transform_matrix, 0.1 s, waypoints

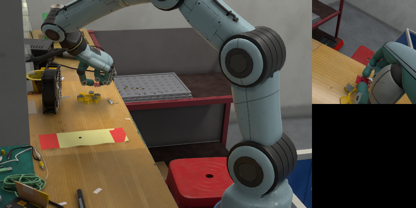R 529 -596 45, 0 -19 -98, -100 -1 0, 6, tips 21 37 127, 21 70 130, 7 53 80, -12 49 72, -25 48 64. Camera 783 917 690, -26 -87 -42, -96 27 5
matrix: 0.006 -1.000 -0.002 0.529 -0.982 -0.005 -0.187 -0.596 0.187 0.003 -0.982 0.045; gripper: 0.006; thumb: 0.021 0.037 0.127; index: 0.021 0.070 0.130; middle: 0.007 0.053 0.080; ring: -0.012 0.049 0.072; little: -0.025 0.048 0.064

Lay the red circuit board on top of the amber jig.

matrix: 0.012 -1.000 0.001 0.541 -0.982 -0.012 -0.190 -0.613 0.190 0.001 -0.982 0.024; gripper: 0.003; thumb: 0.021 0.040 0.126; index: 0.022 0.067 0.128; middle: 0.007 0.053 0.079; ring: -0.012 0.049 0.071; little: -0.025 0.048 0.063
